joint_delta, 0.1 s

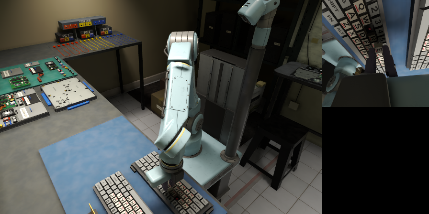R joints -13 12 27 115 -24 65 -58, 380 239 928, 0 -1 -100, 100 -10 0, 15. Torso joints 376. Camera 672 555 1508, -52 -65 -56, -78 62 1

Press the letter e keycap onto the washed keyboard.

R472522513489486493512497
